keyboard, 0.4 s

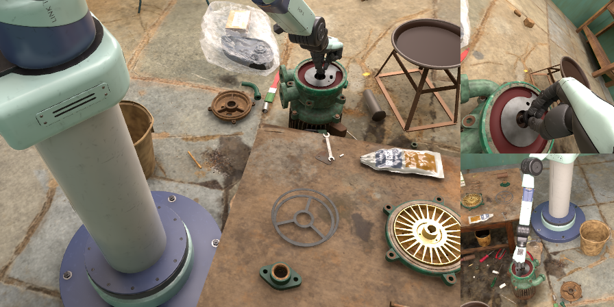R 221 856 1032, 8 100 -1, 57 -4 82, 2, tips 15 38 124, 23 53 125, 6 56 125, -10 40 66, -22 39 59. Camera 1187, -5 77 64, 100 6 0

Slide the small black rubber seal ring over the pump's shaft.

> a1 f3 k1 z2 index 0 2 0
